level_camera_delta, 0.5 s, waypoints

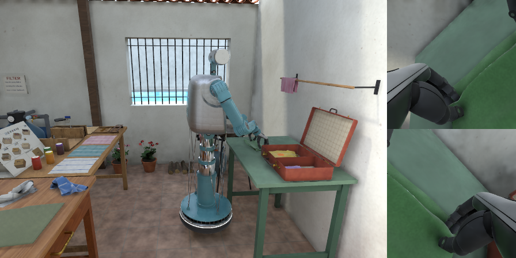R 568 660 1777, 1 100 0, 99 -1 16, 17, tips 15 31 125, 21 62 126, 4 64 125. L 536 660 1964, 0 100 -1, -99 -1 -16, 10, tips 15 -34 125, 21 -58 126, 4 -59 126. Base. Camera 682, 0 27 96, 100 0 0

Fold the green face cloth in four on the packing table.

R494500499500499500483t500506500i500494500m500491500 L496501500500501500490t500495500i500510499m500510499 B500500500
